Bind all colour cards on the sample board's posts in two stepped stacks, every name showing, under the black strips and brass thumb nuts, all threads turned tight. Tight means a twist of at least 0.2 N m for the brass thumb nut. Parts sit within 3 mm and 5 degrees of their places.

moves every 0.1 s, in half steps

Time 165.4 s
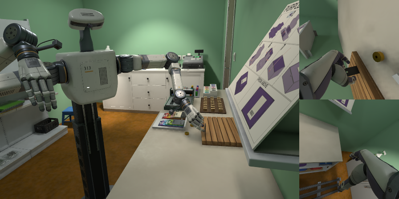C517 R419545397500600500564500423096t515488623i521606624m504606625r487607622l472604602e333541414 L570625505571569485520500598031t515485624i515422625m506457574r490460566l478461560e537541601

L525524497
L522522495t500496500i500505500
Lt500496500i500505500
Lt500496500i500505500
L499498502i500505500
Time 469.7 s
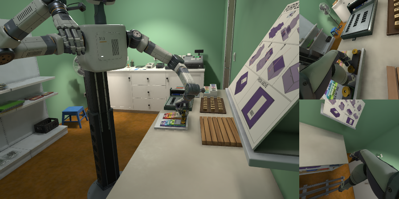C517 R431510442500600500564500423096t515488623i521606624m504606625r487607622l472604602e345506459 L555627566500600500545500411035t516478624i524428625m506429625r490459564l478460558e547547613

L500490500r500501501l501500501
L500490500r500501501
Lr500501501
hold
hold
L500484500t499506500i500494500m500493500
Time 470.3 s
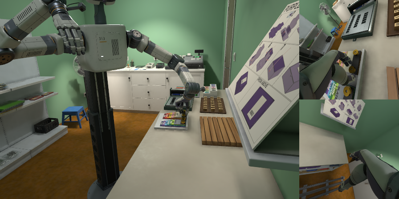C517 R431510442500600500564500423096t515488623i521606624m504606625r487607622l472604602e345506459 L555625566500600500545500411035t516478624i524428625m506429625r490460566l479460559e548546613

L502466501500494500500t499514500i500486500m500486500e511480509
L504448505500456500500e517466522
L505438510500416500500
L509432523500392500500i500498500
L515432536500388500500
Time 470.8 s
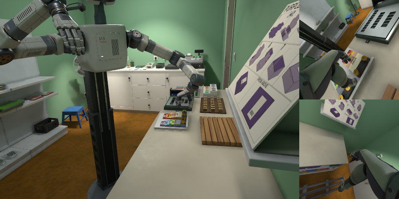C517 R431510441500600500564500423096t515488623i521606624m504606625r487607622l472604602e345506459 L555614567501600500575500434062t515492624i524415625m506415625r490460566l479460559e550539622

L525436554500386500500
L530444569499386502500
L533454578499388502500
L535460579499388502500
L535462579500388500500
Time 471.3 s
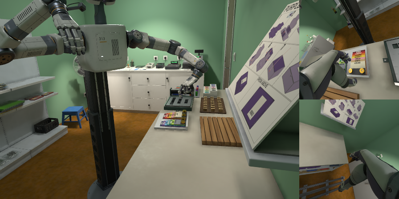C517 R431510442500600500564500423096t515488623i521606624m504606625r487607622l472604602e345506459 L562599584500600500594500535063t515492624i524414625m506415625r490460566l479460559e546517649

L532464575500388500500
L530468569500388500500
L528472561498386499500
L523478550501386498500
L516486539501396498500
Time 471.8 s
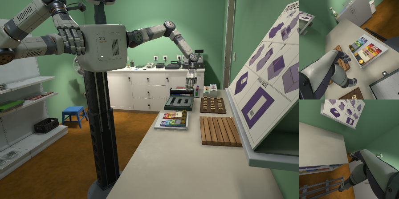C517 R431510442500600500564500423096t515488623i521606624m504606625r487607622l472604602e345506459 L570591600500600500522500598063t515492624i524414625m506415625r490460566l479460559e537484660

L508494521500432500500
L502498508
hold
hold
hold
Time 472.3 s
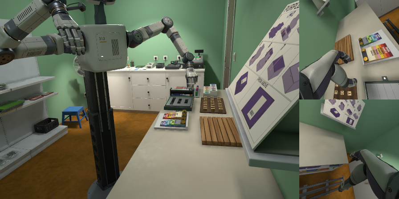C517 R431510442500600500564500423096t515488623i521606624m504606625r487607622l472604602e345506459 L570590603499600500492500600063t515492624i524414625m506415625r490460566l479460559e534479661

hold
hold
hold
hold
hold
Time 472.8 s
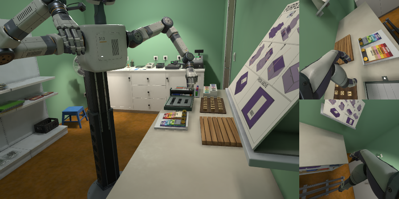C517 R431510442500600500564500423096t515488623i521606624m504606625r487607622l472604602e345506459 L570590603499600500492500600063t515492624i524414625m506415625r490460566l479460559e534479661

hold
hold
L500500500
hold
hold
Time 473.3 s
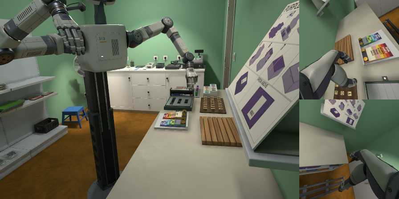C517 R431510442500600500564500423096t515488623i521606624m504606625r487607622l472604602e345506459 L570590603499600500492500600063t515492624i524414625m506415625r490460566l479460559e534479661

hold
hold
hold
hold
hold
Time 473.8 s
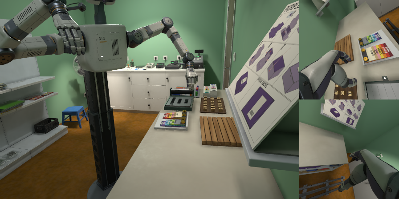C517 R431510442500600500564500423096t515488623i521606624m504606625r487607622l472604602e345506459 L571590603499600500492500600063t515492624i524414625m506415625r490460566l479460559e534479661

done
